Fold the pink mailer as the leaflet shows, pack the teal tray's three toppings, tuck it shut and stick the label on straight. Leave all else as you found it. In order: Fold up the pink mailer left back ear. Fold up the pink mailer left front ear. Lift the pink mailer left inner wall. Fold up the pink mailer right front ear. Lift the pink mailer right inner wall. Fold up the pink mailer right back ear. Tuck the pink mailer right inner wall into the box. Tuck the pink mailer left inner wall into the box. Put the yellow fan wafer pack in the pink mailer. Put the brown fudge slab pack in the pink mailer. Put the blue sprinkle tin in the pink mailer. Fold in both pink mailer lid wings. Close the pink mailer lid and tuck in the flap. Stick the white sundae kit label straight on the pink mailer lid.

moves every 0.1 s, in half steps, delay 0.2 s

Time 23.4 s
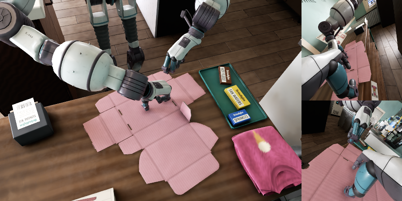C557 R516703379501600500586499551046t522512653i521602655m508554591e392629401 L532695418493599491566511575024t524473633i525411635m509446593e592659544

L500522500
hold
L501504497
hold
hold
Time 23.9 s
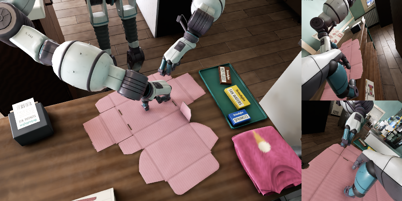C557 R516703379501600500586499551046t522512653i521602655m508554591e392629401 L531701419493599492566511575024t524473633i525411635m509446593e591661546

L502504495
L501506493
hold
hold
L501524493497500503500
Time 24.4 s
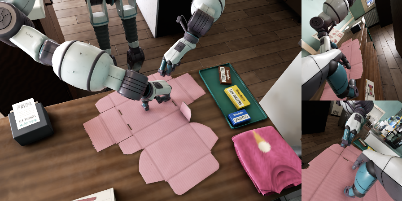C557 R516703379501600500586499551046t522512653i521602655m508554591e392629401 L531702419493599492566511575024t524473633i525411635m509446593e591661546

L498542490495502504500
L496542491497502503500
L499526492
L502514495
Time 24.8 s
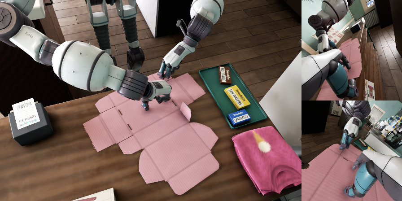C557 R516703379501600500586499551046t522512653i521602655m508554591e392629401 L530708418491599490566514574024t524473633i525411635m509446593e589663547

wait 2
L501504497
hold
L495504493502500499500
L489502489504500498500
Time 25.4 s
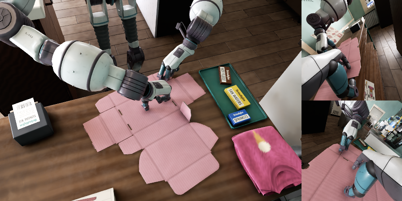C557 R516703379501600500586499551046t522512653i521602655m508554591e392629401 L530709418491599489566514574024t524473633i525411635m509446593e588663547

L486502486505500496500
L488502488
L494504492
hold
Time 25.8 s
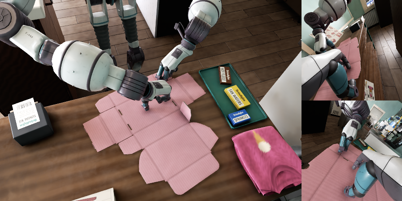C557 R516703379501600500586499551046t522512653i521602655m508554591e392629401 L528709416493599491566511574025t524474633i525411635m509446593e587664544

Lt500499500
hold
L496504495
L498496494494500507500
L498488494486500514500
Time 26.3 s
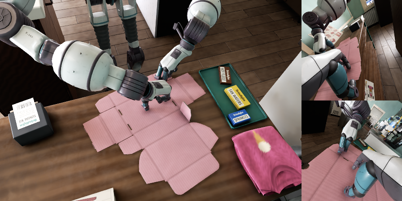C557 R516703379501600500586499551046t522512653i521602655m508554591e392629401 L528709416493599492566511574026t524474633i525411635m509446593e587664543

L496482495482500518500t500498499
L496476495480500519500
L492470492480498519500t500497498
L491466489483498516500
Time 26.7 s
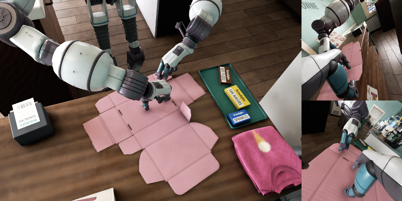C557 R516703379501600500586499551046t522511653i521602655m508554591e392629401 L527704416482596480565527571026t524475634i525411635m509446593e588664550

L486466486486500512500t500496498
L480468482490500508500
L468474474499500503500
L459482469506500498500t501499500
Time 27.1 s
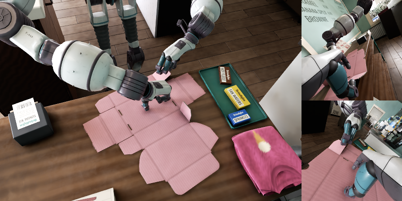C557 R516703379501600500586499551046t522512653i521602655m508554591e392629401 L524696414474592470562539568024t524473632i525411635m509446593e587664553

L453492465510500494500t501499501
L450502464513500490500t501500501
L452510464514500488500t500500501
L452516464512500488500t500501501e462520434
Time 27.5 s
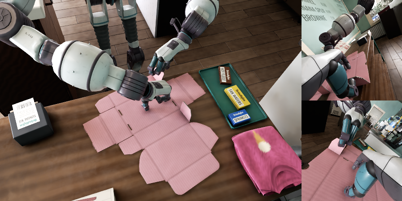C557 R516703379501600500586499551046t522512653i521602655m508554591e392629401 L514694408478595476563532570023t524472633i525411635m509446593e583667541

L450526462511500489500
L449538465508500492500
L459552469505498496500
L468558476
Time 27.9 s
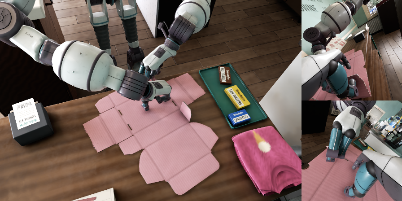C557 R516703379501600500586499551046t522512653i521602655m508554591e392629401 L504699401485598484565522572024t524473633i525411635m509446593e575671528

L483540485t500501500
hold
hold
hold
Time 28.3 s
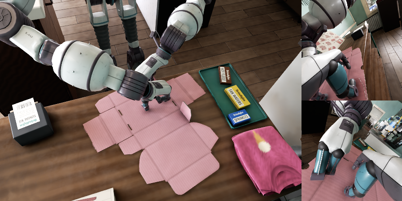C557 R516703379501600500586499551046t521512653i521602655m508554591e392629401 L500705399487598485565520573024t524472632i525411635m509446593e570674525

Lt501502502
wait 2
L504506500t501502503
L522474510
L545440525
L567424535
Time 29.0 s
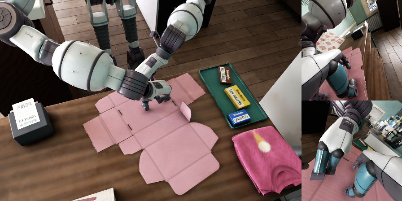C557 R516703379501600500586499551046t522512652i521602655m508554591e392629401 L501703400487598485565520573025t525474634i525411635m509446593e572673526

L576436542t500500499
L573458541503490501500
L567476531503478501500t500499498
L554494521504468500500
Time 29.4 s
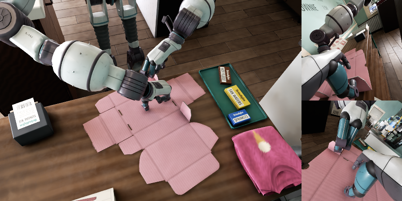C557 R516703379501600500586499551046t522512653i521602655m508554591e392629401 L515689408487598484563521575026t525474634i525411635m509446593e584666535

L547504513504464500500e486514545
L541508509506462498500t499500500
L541508509506462498500
L541510509504462498500
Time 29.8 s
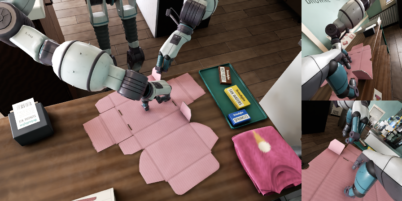C557 R516703379501600500586499551046t522512653i521602655m508554591e392629401 L526689412491598484542518589025t525473633i525411635m509446593e582668545

L541510509504462498500
L541510509506460498500
L541508509506460498500
L541510509506462498500
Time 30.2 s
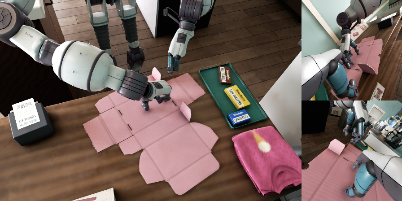C557 R516703379501600500586499551046t522512653i521602655m508554591e392629401 L534690415496599485515515598025t524473633i525411635m509446593e577672552

L540510507506462498500
L540512507505462496500
L538520508503462497500
L533548506503468497500
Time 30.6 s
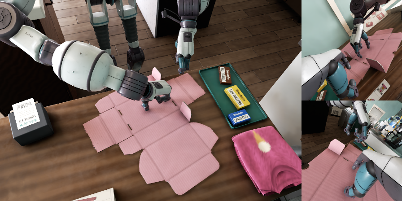C557 R516703379501600500586499551046t522512653i521602655m508554591e392629401 L543691418500599488487512598025t524473633i525411635m509446593e569677555

L523570503504478498500
L511554500
L504524498501496497500
hold
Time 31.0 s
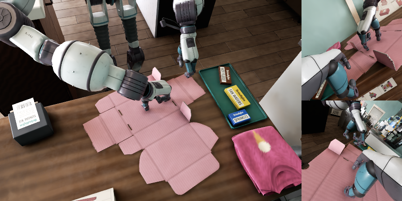C557 R516703379501600500586499551046t522512653i521602655m508554591e392629401 L548702419502599490471510595025t524473633i525411635m509446593e562680558

hold
R496540500 L505522491497500499500
R496544500501500502500 L509540485495500498500
L508542488496500500500
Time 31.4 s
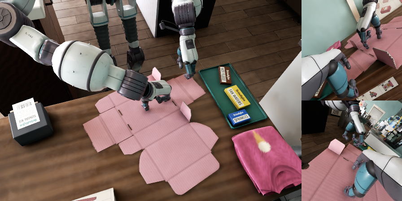C557 R516703379501600500586499551046t522512653i521602655m508554591e392629401 L548703419504599489471512595025t524473633i525411635m509446593e561681559

L505530491
L504516494
hold
hold
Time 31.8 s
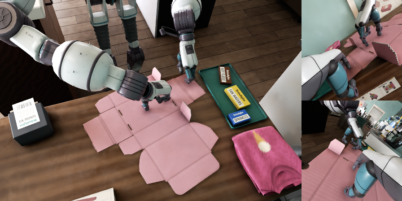C557 R516703379501600500586499551046t521512652i521602655m508554591e393629401 L549708418504599487471514595025t524473632i525411635m509446593e559681560

L506506489502500499500
L508506484504500500500t501501501
L511504480
L512504482503500503500t501500501
L510504487503500501500
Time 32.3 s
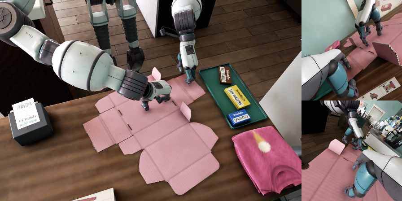C557 R516703379501600500586499551046t521512652i521602655m508554591e393629401 L550708417504599489471512595025t524473633i525411635m509446593e560681558

Lt500500501
Lt499499501
Lt498499500
hold
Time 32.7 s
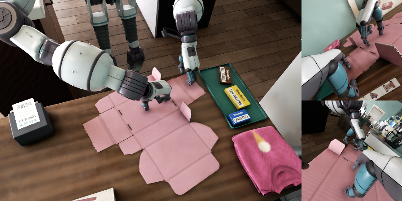C557 R516703379501600500586499551046t521512652i521602655m508554591e393629401 L550708415503599490471511595026t525475634i525411635m509446593e561681556

Lt498498500
L505506491t498498500
hold
Lt498497499
Lt498497499
Lt497496499
L508506492t497496499
L508500492490500498500
L508494492482500492500
L505484491479500485500t498495498
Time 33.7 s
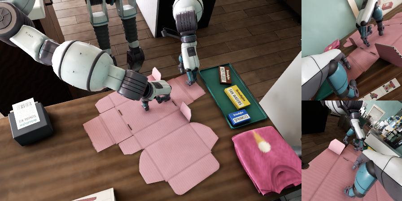C557 R516703379501600500586499551046t522512652i521602655m508554591e393629401 L551708415504599487470513595026t524475634i525411635m509446593e560681557

L502474490478500479500
L500472489483502479500
L497474488488502481500
L497476488491502484500t500495498
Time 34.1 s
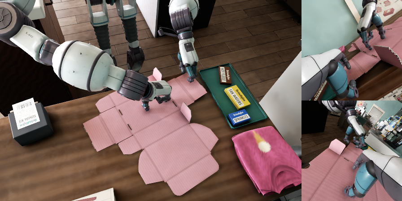C557 R516703379501600500586499551046t522512652i520602654m508554591e393629401 L551702414516595473474530592025t523474633i525411635m509446593e556682563

L495474487492502486500
L491472484494502485500
R494544502 L488468481499502483500t501495498
L484464478502502484500
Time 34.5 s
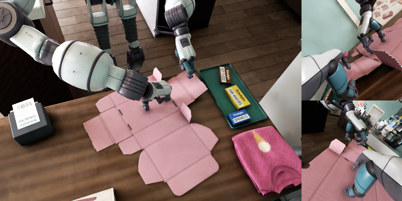C557 R516703379501600500586499551046t522512652i520602654m508554591e393629401 L549696413526591468479538590025t522473633i525411635m509446593e554683563

L482464477503500486500
L479470476501500491500e495506463
L477470475t502496499e493506462
L476470473e488506460
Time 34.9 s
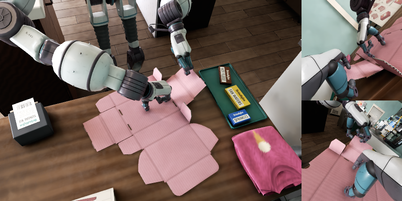C557 R516703379502600500586499550046t522512652i520602654m508554591e393629401 L545688410535588468484539591024t523473632i525411635m509446593e552685557

L476474473t502497500
L487484479
L499498487t501498500
hold
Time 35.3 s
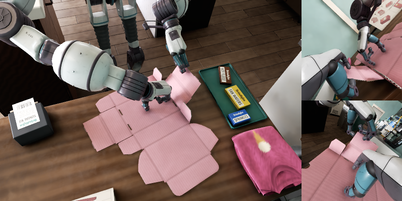C557 R516703379501600500586499550046t522512652i520603654m508554591e393629401 L540682407535588468484539591024t525472633i525411635m509446593e550686550

L508508494501500502500t500498500
L522526506503498507500
R494540502 L535548522506496515500
R494520502 L527556545508496520500t500499500
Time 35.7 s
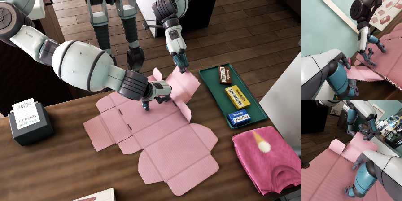C557 R516703378501600500586499550046t522512652i520603654m508554591e393629401 L541684408533589469483538591024t524472633i525411635m509446593e551685552

R494500502 L509546557509496522500
R495496504 L498526542505498513500t500501500
Lt500502500
R498500501m500500502 L497504503501500502500
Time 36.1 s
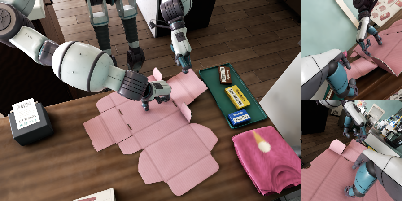C557 R516703379501600500586499551046t521512653i521604655m508554591e391629400 L544693418522594474476531592023t524471633i525411635m509446593e552685563

hold
Rm500500501
hold
hold
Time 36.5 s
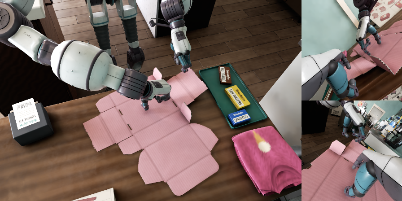C557 R516702379501600500586499551046t521512653i521604655m508554593e391628400 L544693418521594474476531592024t524473633i525411635m509446593e552684563

R500508504 L497506503
R500510504e498498501 L498508505
R499510503 L499508507
hold
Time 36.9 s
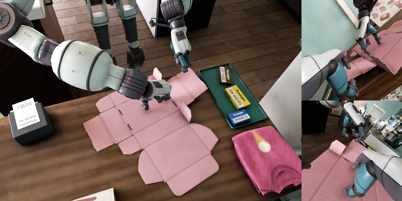C557 R516703379501600500586499551046t521512653i521604655m508554593e392628400 L544693419521594474476531592024t524473633i525411635m509446593e552684564

hold
R499506503
R499502503 L500502500t500502500i500499500
R496470500t500503496i500497494 L497484497506510504500t499505503i499495503
R487428495500502500500t502507488i502493488 L494458496512522508500t496508509i498493508
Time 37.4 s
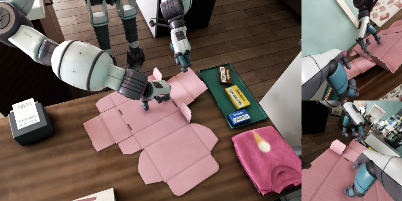C557 R515703379501600500586499551046t521512653i521604655m508554593e391628400 L544694419521594474476531592024t524473633i525411635m509446593e552684564

R456426484498506501500t503510482i503492484 L493442494515530511500t495509514i497492512
R422458480501508502500t502508486i503492487e426466505 L493444494518532512500t498508514i498494514
R401486476503510501500t501504492i501497492e413474515 L492446490518532512500t502506511i499497510
R395490472502512499500t500503497i500500499e410476522 L490446487515532511500i500499505
